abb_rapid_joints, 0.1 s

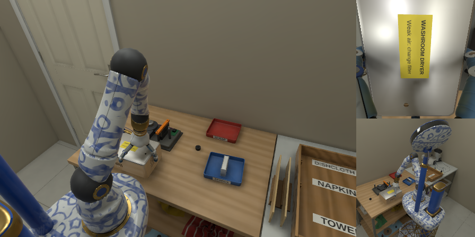R joints 19 32 33 132 -16 19 53, 396 111 77, 1 20 -98, 88 -46 -8, 142, tips 0 -97 134, 80 49 137, -74 43 141. Torso joints 590. Base. Camera -167 -409 828, 71 37 -60, 43 -90 -5
MoveAbsJ [19.0,31.8,32.9,131.5,-16.2,18.9,52.5], vmax, fine, tool0;
g_MoveTo 142.1;
Set_thumb [0.0,-97.3,134.4];
Set_index [80.3,49.2,136.6];
Set_middle [-74.4,42.8,140.6];
Set_torso [590.4];
Set_base [0.0,0.0,0.0];

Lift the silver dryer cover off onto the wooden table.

MoveAbsJ [18.8,32.8,32.4,131.8,-16.5,17.6,52.3], vmax, fine, tool0;
Set_thumb [4.0,-52.3,146.4];
Set_index [29.2,-1.4,143.6];
Set_middle [-51.6,32.6,147.6];
Set_base [-0.1,0.0,0.0];
